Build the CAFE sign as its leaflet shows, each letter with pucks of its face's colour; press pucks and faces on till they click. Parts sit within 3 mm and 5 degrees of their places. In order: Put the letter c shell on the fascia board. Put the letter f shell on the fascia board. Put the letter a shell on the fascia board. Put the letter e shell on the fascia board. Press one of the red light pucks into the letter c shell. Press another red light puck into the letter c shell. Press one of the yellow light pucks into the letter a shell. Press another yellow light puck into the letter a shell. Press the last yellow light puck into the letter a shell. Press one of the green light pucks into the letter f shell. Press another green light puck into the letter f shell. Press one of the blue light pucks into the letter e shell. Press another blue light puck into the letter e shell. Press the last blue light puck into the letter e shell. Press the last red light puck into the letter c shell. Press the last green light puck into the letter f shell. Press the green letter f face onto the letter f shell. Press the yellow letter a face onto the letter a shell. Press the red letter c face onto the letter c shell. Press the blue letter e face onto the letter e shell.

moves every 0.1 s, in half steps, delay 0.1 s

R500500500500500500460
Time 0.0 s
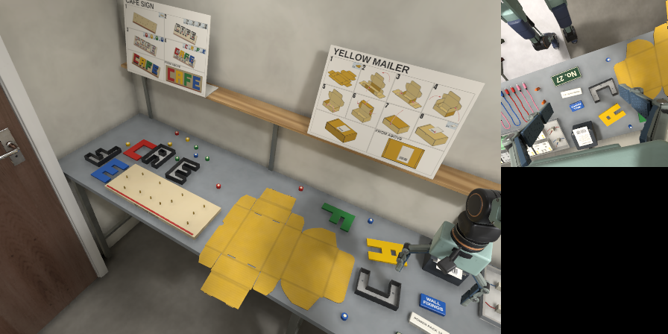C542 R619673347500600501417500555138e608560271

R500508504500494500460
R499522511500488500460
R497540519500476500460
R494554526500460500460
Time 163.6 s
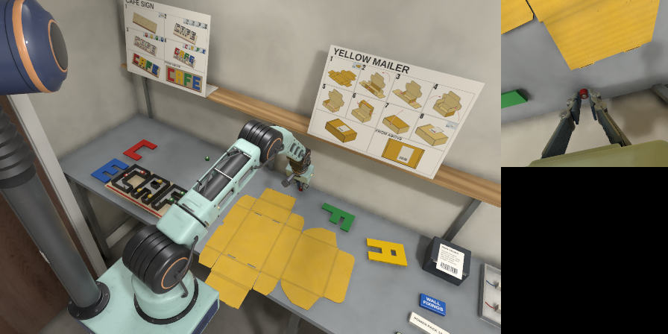C542 R566735492522591536414500551019e513618409

hold
hold
R492486498
R481474497
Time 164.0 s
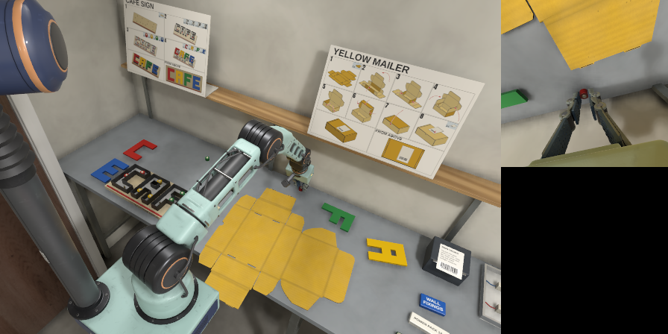C542 R566735492522591536414500551018e513618409

R456474503
R429488507
R402494513
R389498516
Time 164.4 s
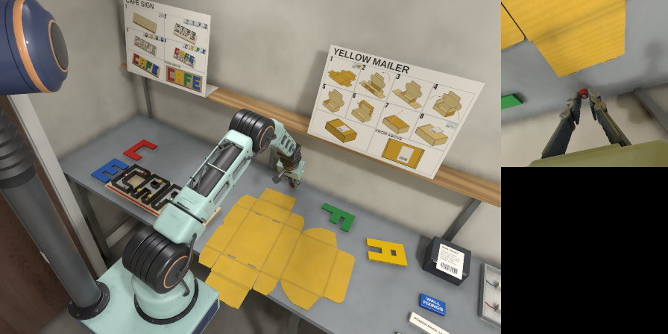C542 R555731492522591536414500551018e507611410

R382500517
R382500517
R381498519
R382500517
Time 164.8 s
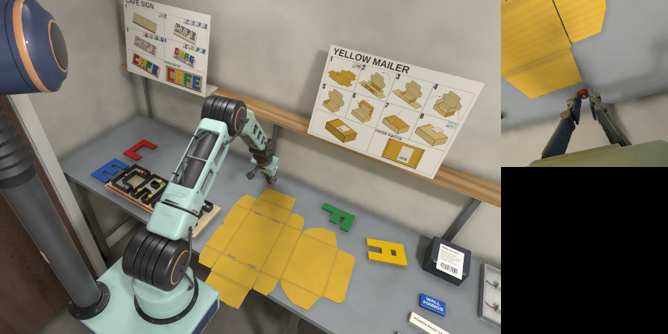C542 R529731496522591536414500551018e490604416

R385500516
R382500517
R384498518
R391500517
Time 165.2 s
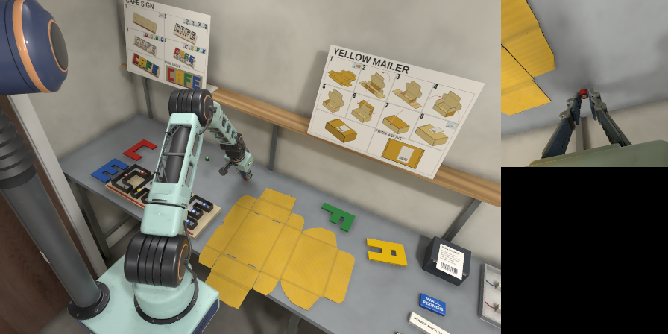C542 R503731500521591536414500551018e469602419

R406508513
R428516511
R456520507
R483520503
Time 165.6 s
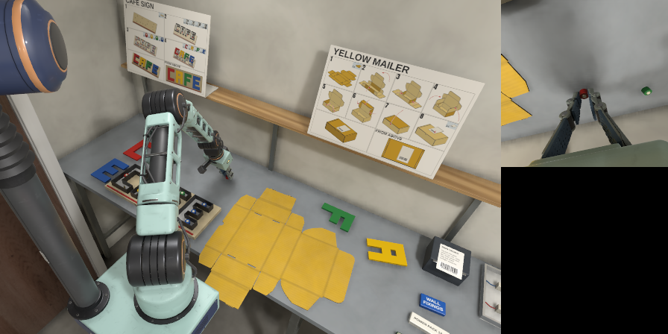C542 R485733502521591536414500551018e453604421

R497516501
R500508500500500500510
hold
hold
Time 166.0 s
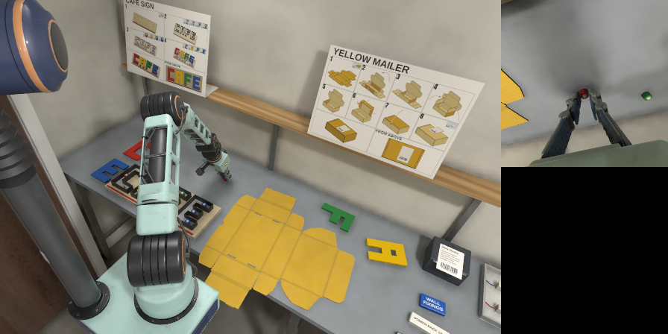C542 R484736502522591536414500551024e451606422

hold
R499500502499500502500
R501500503487500509500
R503500504471500517500
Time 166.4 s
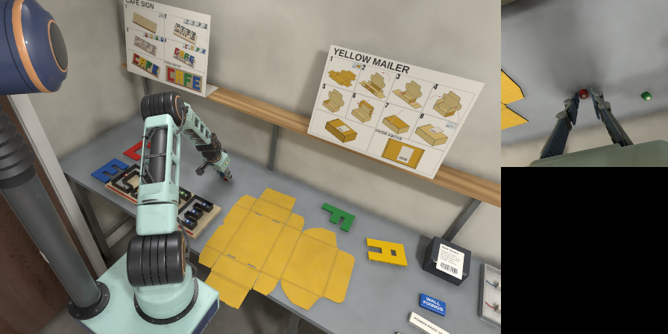C542 R483735503520592535414500551028e451606422

R504500504462500523500
R503500504459500524500
R503500504465500521500
R503502504476500517500
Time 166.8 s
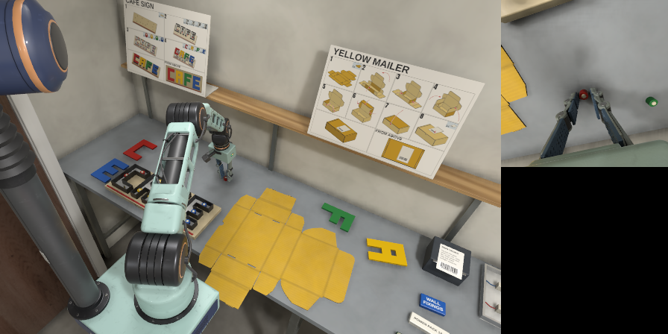C542 R484735504506600508414501551028e465615426

hold
R501500498496500503500
hold
hold
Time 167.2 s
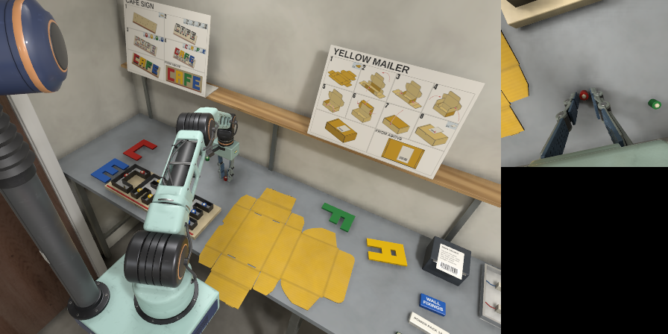C542 R484735504500600500414500551028e470624428

hold
R500498500500500500480
hold
R500500500
hold
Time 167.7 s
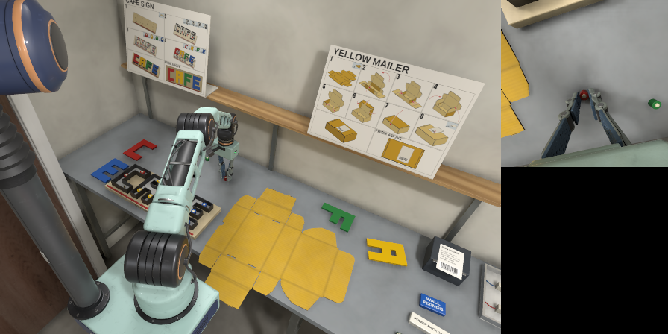C542 R485735504500600500414500551019e470624428

hold
hold
hold
hold
R498484499
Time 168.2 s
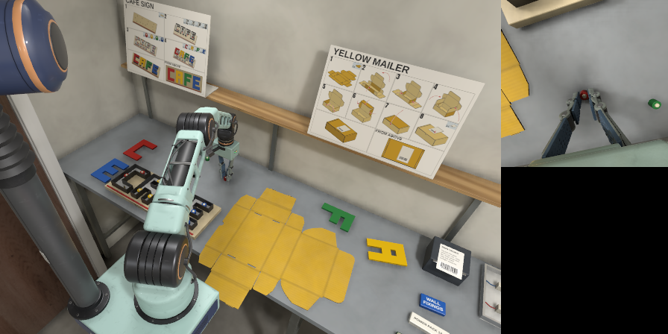C542 R485735504500600500414500551018e470624428

R490464497
R466450492
R437450484e455442482
R404464477e436444481
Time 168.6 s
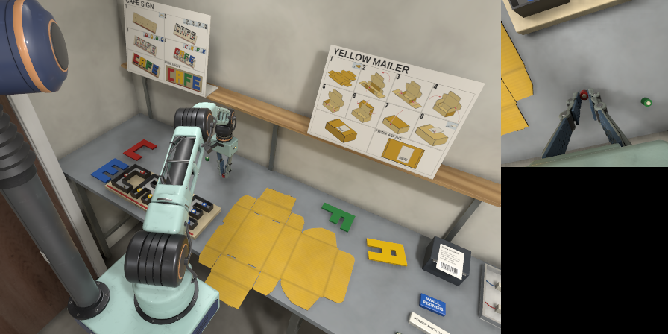C542 R482729503500600500414500551018e468618426

R385480471
R375490469
R377492470500500500500
R374492470
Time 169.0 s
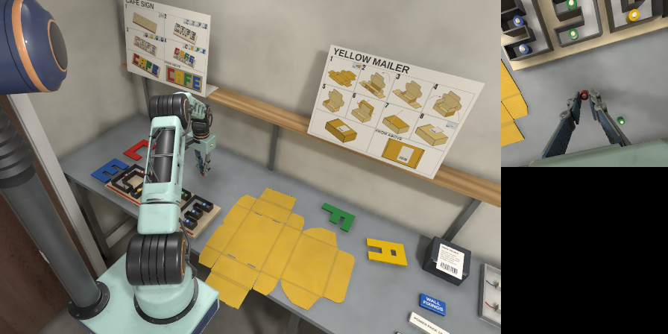C542 R458723497500600500414500551018e453607422

R378492470
R377492470
R374492470
R374492470
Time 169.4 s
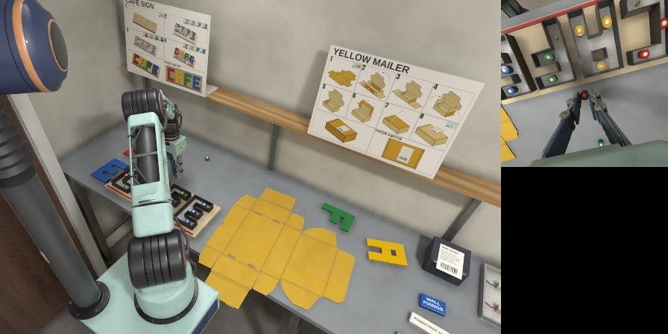C542 R431722490500600500414500551018e439603418

R377492470
R378492470
R378492470
R391496472
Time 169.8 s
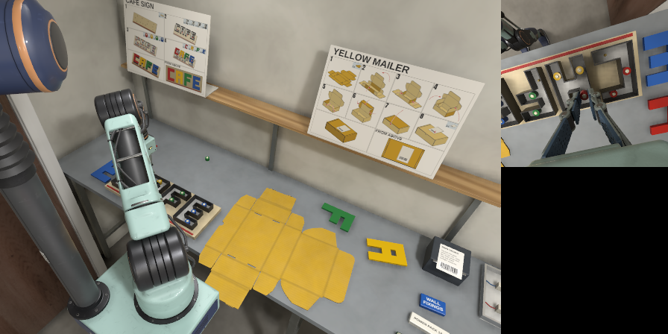C542 R403720483500600500414500551018e425603413

R408500479
R442512487
R470520494
R490514497
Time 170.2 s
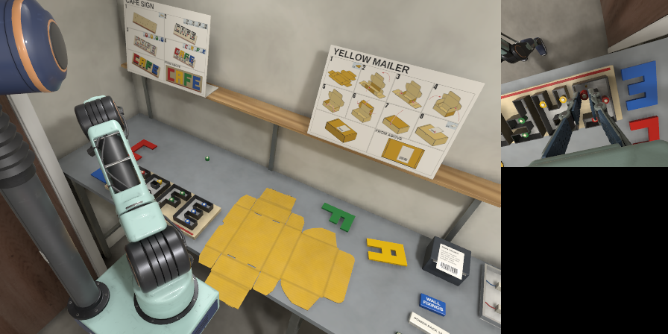C542 R384720479500600500414500551018e416607409

R498506499
hold
hold
R500506500
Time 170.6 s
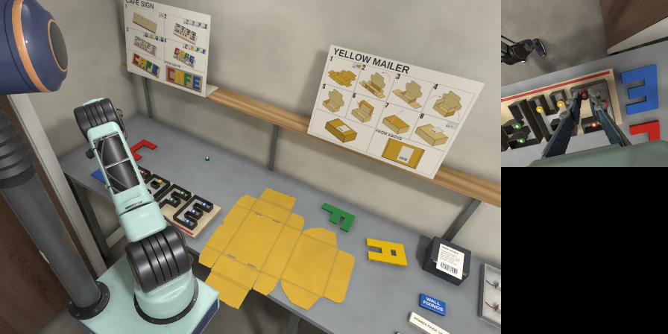C542 R382722478500600500414500551018e415608410

R497512501
R497514501
R500512500
R501512498
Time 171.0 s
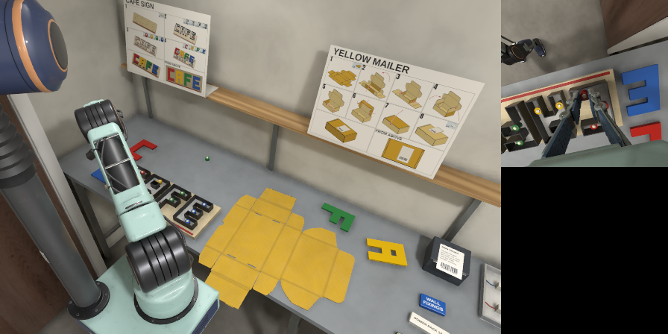C542 R382724478500600500414500551018e415610410

R501514498
R500516500
R500518500
R500522500
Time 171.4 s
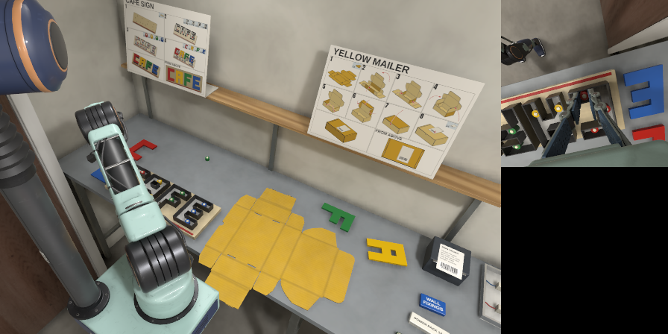C542 R382727478500600500414500551018e414611411

R500522500
R500518500
R500518500501500498500
hold
